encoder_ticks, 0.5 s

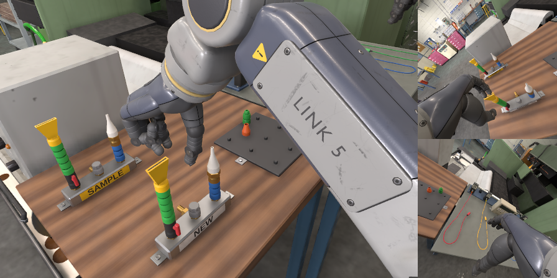R joints -55 81 52 106 -64 -101 -36, 494 -131 1160, 0 0 -100, 100 0 0, 96, tips 15 -12 123, 21 106 124, 4 106 125, -13 107 122, -28 104 102. L joints 83 79 -58 87 66 -84 15, 475 517 1121, 2 -1 -100, -94 -33 -1, 34, tips 15 -22 124, 24 -72 126, 6 -71 125, -10 -40 62, -22 -40 56. Torso joints 619. Base. Camera 182 642 1369, 68 -42 -60, -56 -83 -5
1423,2970,2640,3252,1319,901,1634,96,15,-12,123,21,106,124,4,106,125,-13,107,122,-28,104,102,2988,2944,1389,3043,2794,1090,2220,34,15,-22,124,24,-72,126,6,-71,125,-10,-40,62,-22,-40,56,619,0,0,2048

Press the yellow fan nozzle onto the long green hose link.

1424,2970,2641,3251,1320,902,1635,96,15,-12,123,21,106,124,4,106,125,-13,107,122,-28,104,102,3050,2931,1406,3176,2816,1033,2277,34,15,-21,124,24,-72,126,6,-71,125,-10,-40,66,-22,-39,59,619,0,0,2048
